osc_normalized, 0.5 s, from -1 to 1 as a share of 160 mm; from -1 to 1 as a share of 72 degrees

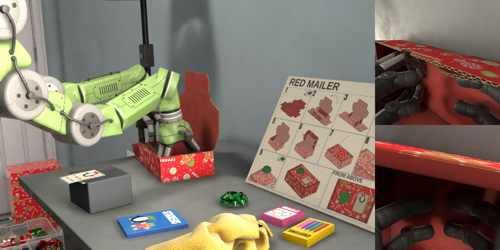R 585 -19 768, 17 3 -98, -98 0 -17, 14, tips 18 -12 131, 18 18 135, -18 15 134, -18 -12 130. L 558 85 819, -10 -65 -75, 10 74 -66, 39, tips 19 27 130, 18 -28 131, -18 -28 131, -18 28 131. Base. Camera -95 -1250 1169, 49 85 -19, 86 -50 -5

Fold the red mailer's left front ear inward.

[-0.002, -0.006, 0.012, 0.000, 0.000, 0.000, 0.83, 0.000, 0.000, 0.000, 0.000, -0.044, -0.025, 0.000, -0.002, -0.006, 0.000, 0.000, 0.000, -0.116, -0.029, 0.000, 0.000, 0.001, 0.117, 0.38, 0.000, 0.007, 0.006, 0.000, 0.000, 0.000, 0.000, 0.000, 0.000, 0.000, 0.000, 0.000, 0.000, 0.000, 0.000]
